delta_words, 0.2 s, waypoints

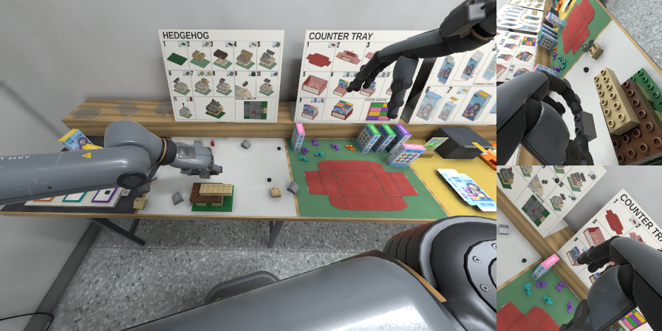R 280 192 355, 0 100 0, -25 0 97, 96, tips 17 -13 122, 29 106 123, 6 107 125, -18 107 121. L -132 410 309, 1 95 32, -98 7 -17, 15, tips 17 -25 108, 26 -66 110, 6 -45 64, -14 -43 56. Head -14 51. Camera 498, 0 77 63, 100 0 0

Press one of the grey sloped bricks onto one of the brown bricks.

R right 0t500500500 L away 1 tipaway 0 close 15t502485494i498517491m500500500r500500501
